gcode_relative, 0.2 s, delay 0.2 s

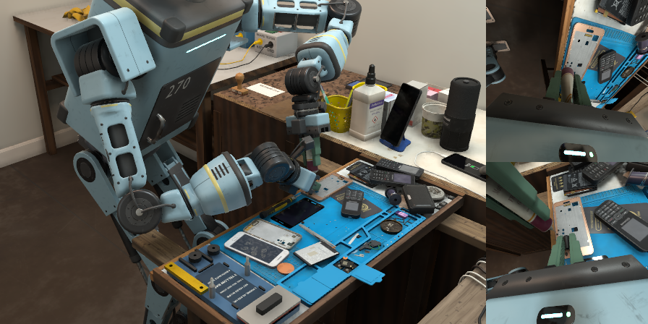R 453 40 789, 20 77 -61, 97 -26 0, 11. L 426 87 828, 29 -24 -93, 91 -25 35, 22. Base. Camera 945 -1145 1535, -45 76 -47, 86 51 0

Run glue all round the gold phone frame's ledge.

T1 G91 G1 X-0.3 Y-0.5 Z-0.6 A0.0 B0.0 C0.0 S8.2
T2 G91 G1 X0.0 Y0.7 Z-5.4 A0.0 B0.0 C0.0 S20.5
